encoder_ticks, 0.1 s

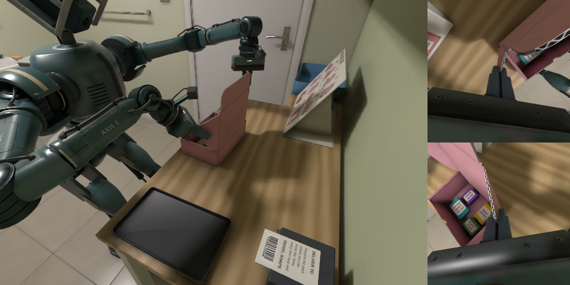R joints 84 52 -76 121 68 -61 36, 495 -100 150, 55 45 -70, 61 -79 -3, 2. L joints 100 26 -82 61 98 -100 -34, 581 169 187, 2 -13 -99, -95 -32 3, 2. Torso joints 287. Base. Camera 643 -589 509, -20 77 -61, 97 23 -2
2999,2641,1187,3429,2817,1355,2462,2,3186,2348,1111,2746,3159,911,1662,2,287,0,0,2048

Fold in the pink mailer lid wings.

3026,2524,1159,3475,2634,1143,2809,0,3199,2381,1093,2846,3155,940,1952,0,286,0,0,2048
